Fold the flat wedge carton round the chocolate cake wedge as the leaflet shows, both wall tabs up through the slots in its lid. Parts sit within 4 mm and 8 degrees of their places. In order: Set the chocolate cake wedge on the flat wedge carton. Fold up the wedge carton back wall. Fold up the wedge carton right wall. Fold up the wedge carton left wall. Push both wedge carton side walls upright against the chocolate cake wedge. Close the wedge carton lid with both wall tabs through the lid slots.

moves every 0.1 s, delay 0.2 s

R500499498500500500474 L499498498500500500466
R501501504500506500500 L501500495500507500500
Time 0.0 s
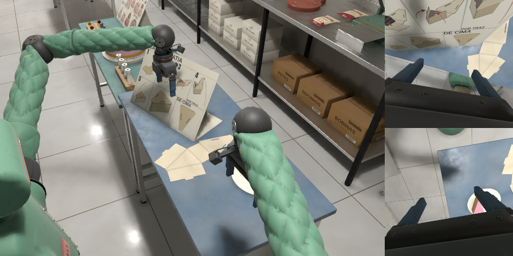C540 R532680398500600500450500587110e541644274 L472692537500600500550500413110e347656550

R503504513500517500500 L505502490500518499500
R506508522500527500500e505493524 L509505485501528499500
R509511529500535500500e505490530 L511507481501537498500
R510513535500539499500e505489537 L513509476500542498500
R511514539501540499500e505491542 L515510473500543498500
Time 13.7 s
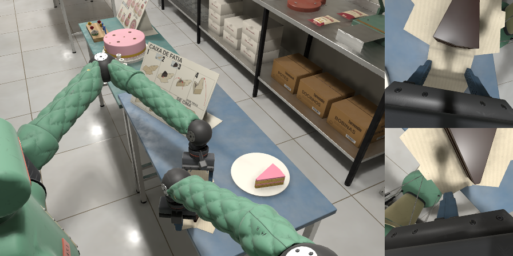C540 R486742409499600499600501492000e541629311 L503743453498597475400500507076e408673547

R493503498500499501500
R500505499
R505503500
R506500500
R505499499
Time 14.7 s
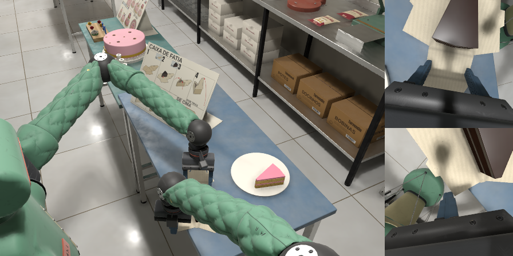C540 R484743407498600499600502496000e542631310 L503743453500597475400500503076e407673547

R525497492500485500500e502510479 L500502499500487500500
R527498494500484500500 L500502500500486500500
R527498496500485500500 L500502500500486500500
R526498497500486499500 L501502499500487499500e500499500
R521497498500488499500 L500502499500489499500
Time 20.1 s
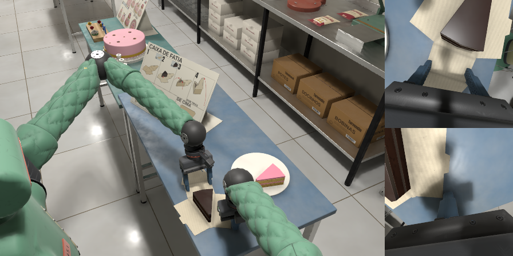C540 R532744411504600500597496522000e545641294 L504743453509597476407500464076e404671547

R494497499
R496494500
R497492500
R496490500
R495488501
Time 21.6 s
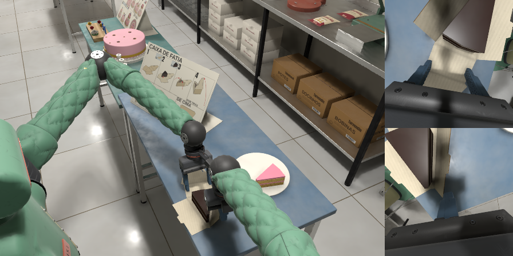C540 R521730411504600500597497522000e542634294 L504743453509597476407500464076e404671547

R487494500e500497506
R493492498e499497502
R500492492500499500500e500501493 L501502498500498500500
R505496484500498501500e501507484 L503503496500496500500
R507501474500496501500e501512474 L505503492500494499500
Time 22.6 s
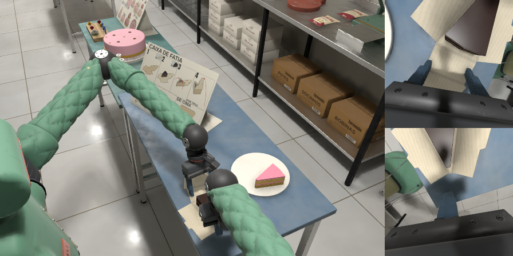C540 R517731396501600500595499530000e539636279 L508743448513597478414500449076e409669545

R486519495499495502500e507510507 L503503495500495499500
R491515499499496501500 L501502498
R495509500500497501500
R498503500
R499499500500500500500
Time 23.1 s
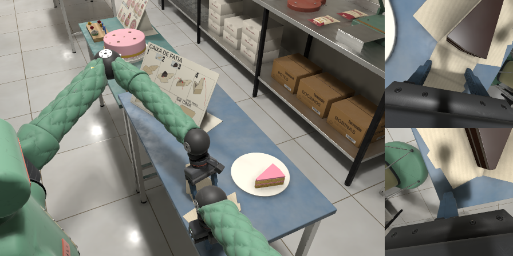C540 R510741392499600498592502539000e541641279 L510743444515597480419500441076e414667543

hold
hold
hold
R495501502500502500500
R492503505500504500500
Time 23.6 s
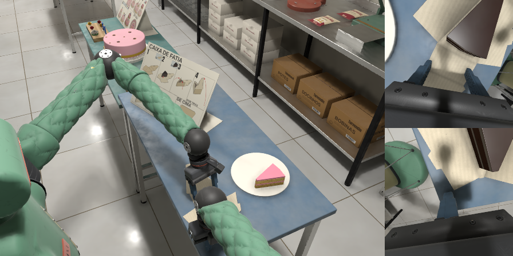C540 R510742392498600499592502540000e542642279 L510743444515597480419500441076e414667543

R494504505500503500500
R499505503
R503503502
R505501502
R505501502
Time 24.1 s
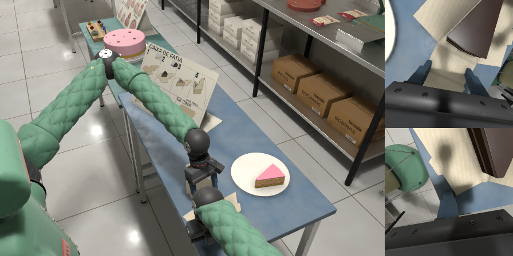C540 R509744394498600499593502536000e543642282 L510743444515597480419500441076e414667543

R506500502
R505498501
R502496501
R501493501
R500490502
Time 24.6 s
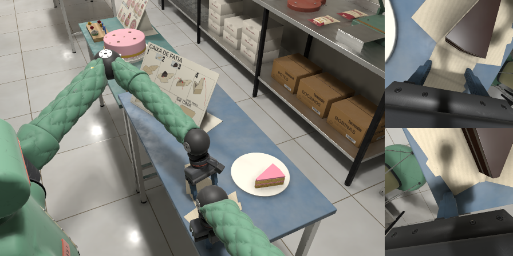C540 R511743394498600498593503536000e543643282 L510743444515597480420500441076e414667543

R501488502e498495503
R502487503
R503487504
R504486505
R505486506
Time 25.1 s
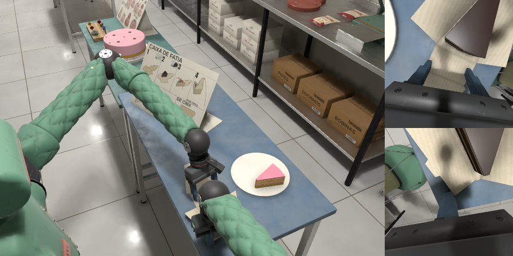C540 R512739395498600498593502536000e542640282 L510743444515597480420500441076e414667543

R506487507
R508488508
R509489509
R510490510
R511492510e501497511
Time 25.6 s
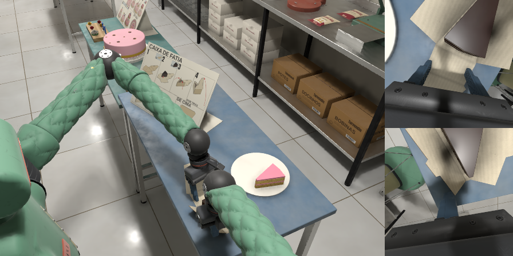C540 R516732398498600498593502536000e541638282 L510743444515597480420500441075e414667543

R512495510e502498512
R510496509e503502510
R506493504
R503491500501500500540
R502494498504500501540
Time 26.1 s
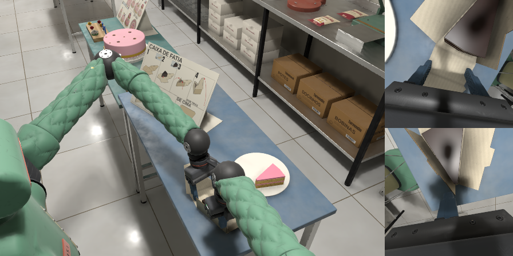C540 R522729404498600498593503536000e541637285 L510743444515597480420500441075e414668543

R503499496507500502540
R505502494511500504540
R506503492514500505540
R507504490516500505540
R508505490516500505531
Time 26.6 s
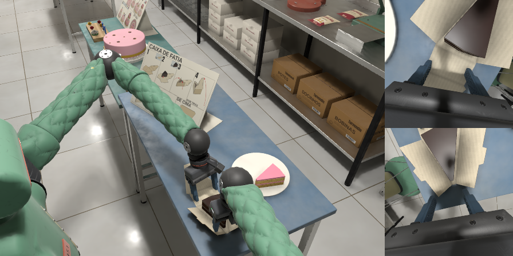C540 R524728402493599511593502536070e541642276 L510743444515597480419500441075e414668543

R508508491515500505500e494531463
R507510493515499505500
R503512496515499506500
R501513499515500506500
R500511502515500505500
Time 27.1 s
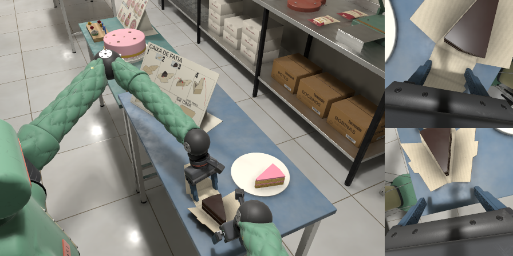C540 R529733397484590539593500538110e537659253 L510743444515597480419500441075e414668543

R498509503515500505500
R497505503513500505500
R498503503510500504500
hold
hold
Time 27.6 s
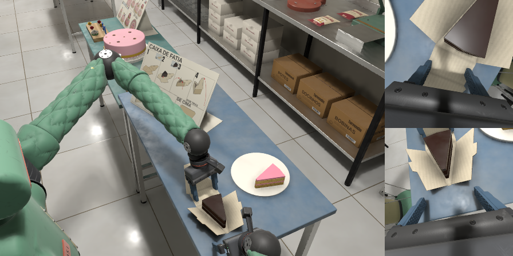C540 R529739398475575561593500538110e533674241 L510743444515597480419500441075e414668543

hold
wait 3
R498499501
hold
hold
hold
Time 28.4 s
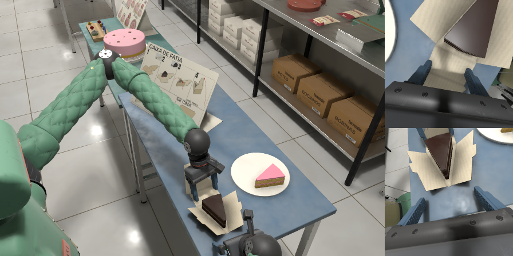C540 R528739398474573563593500538110e533676240 L510743444515597480419500441075e414668543

R498499508501498500500e508498514
R496499516501496500486e513495521
R495498517 L499502500
R494498515500499500469
R494496510
R495495507500500500476
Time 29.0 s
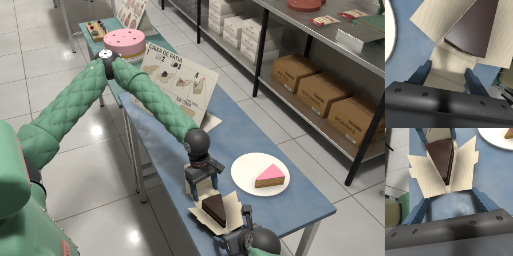C540 R528739404472573562591500541096e536674246 L510743444515597480419500441075e414668543

R497494504
R499495501500501500490
R499496500500501500490
R499497500500500500490
R499498500500500500490
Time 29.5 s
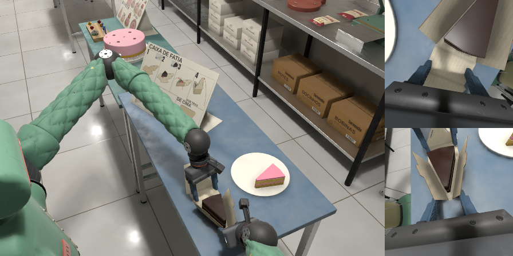C540 R526737407472573562591500541042e538673248 L510743444515597480419500441075e414668543

R499499500500500500490 L499501500500500500460
L499496500500500500460
R498500500 L498491502500500499460
L493489513501501500460e491497503
R498499501 L487490526503503502460e482496507
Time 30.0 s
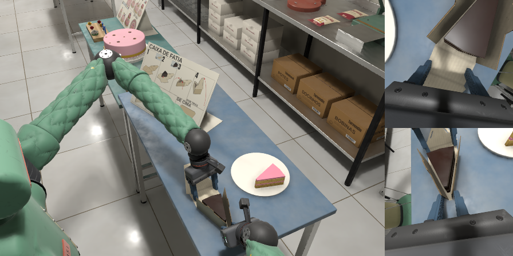C540 R526737407472573562591500541024e538673248 L510742444515597480419500441073e414667543

L482492537505504503467e476498509
R499498501500500499503 L480494541506505504500e475500509
R499498500 L479496543506505504500e473500509
L479497544506505504500e473501508
R499499500500500500497 L480498542507505504500e476501507
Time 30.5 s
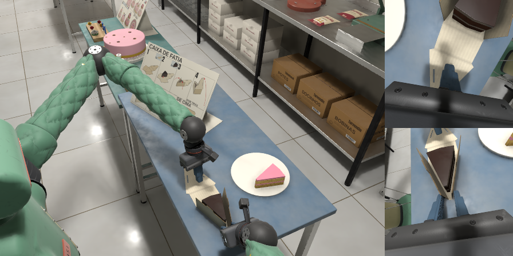C540 R526737407472573562591500541025e538673248 L502738461509599486415500447000e399665548

R499499500 L481499538507505504500e481501505
L484502533507505503500e485502504
L488506526506505503500e492501502
L491508518506505503500e499502501
L494507512505504502500
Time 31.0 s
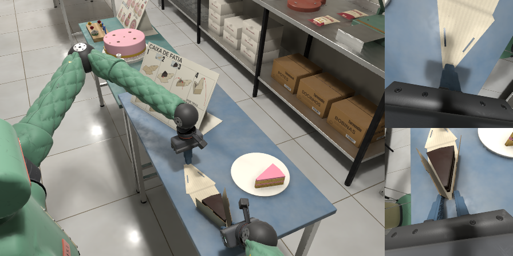C540 R526737407472573562591500541025e538673248 L494738480503600496411501454000e388665551

L496504506
hold
hold
hold
hold
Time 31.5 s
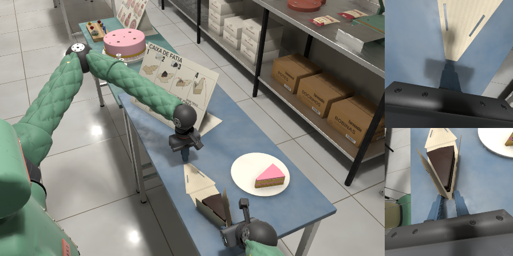C540 R526737407472573562591500541025e538673248 L491742486499600503409501459000e386665551

hold
L499500501
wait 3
L499503498
L499507496
L500505495
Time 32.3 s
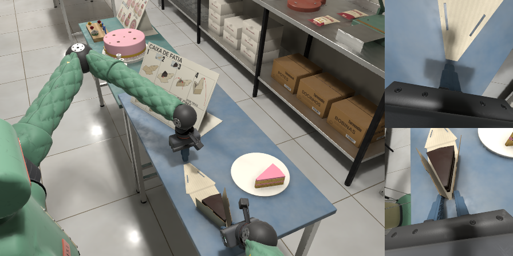C540 R526737407472573562591500541025e538673248 L491742486499600503409501459000e386666551

L501500494
L501500494
L501500496
L500498497
L500496498
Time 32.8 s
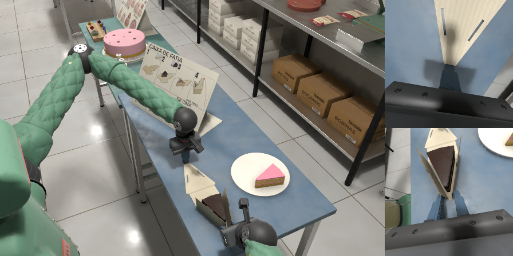C540 R526737407472573562591500541025e538673249 L491744484499600503409501459000e388666551

L500492499
L500490498
L500488498498500499500
L500485498495500498500e495499501
L500481496491500496500e489501502
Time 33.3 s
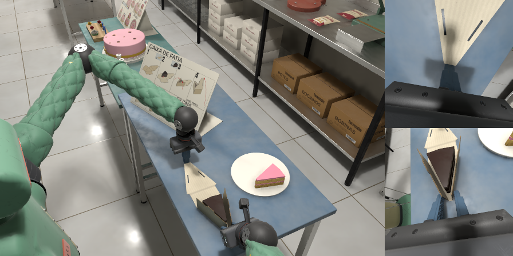C540 R526737407472573562591500541025e538673248 L492741483499600503409500459000e388665551

L501478495488500495500
L502477493486500494500
L504474490485500493500
L505474486484500493500
L506475484484500493500
